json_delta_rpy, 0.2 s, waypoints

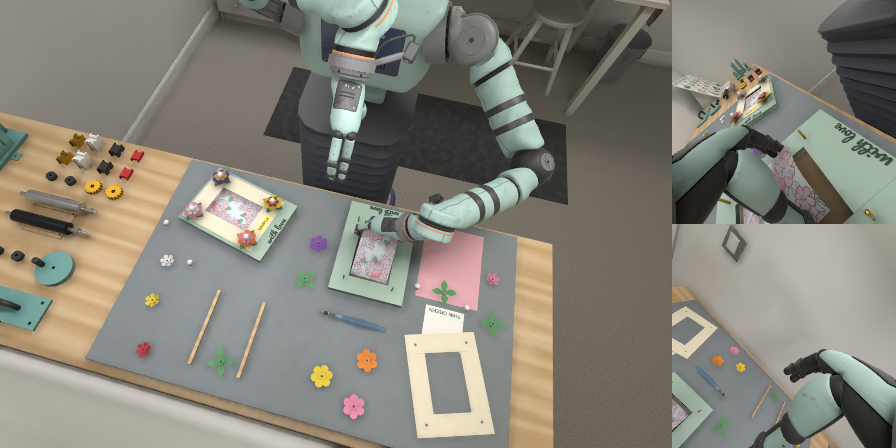R 477 53 415, 0 0 -100, 100 0 0, 81, tips 13 -10 103, 18 89 104, 3 90 105. L 419 147 59, -14 0 -99, -1 100 1, 81, tips 13 11 103, 17 -87 105, 3 -91 105. Base. Camera 866 120 911, -46 -9 -88, -25 97 4

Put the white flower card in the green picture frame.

{"right": {"position": {"x": -0.4, "y": 0.4, "z": 0.1}}, "left": {"position": {"x": -0.5, "y": -0.3, "z": -2.2}, "rotation": {"roll": -0.1, "pitch": -2.5, "yaw": 0.0}, "thumb": {"thumb_x": -0.1, "thumb_y": -1.6, "thumb_z": 0.5}, "index": {"index_x": -0.1, "index_y": 1.0, "index_z": 0.5}, "middle": {"middle_x": 0.0, "middle_y": -0.2, "middle_z": -0.7}}}
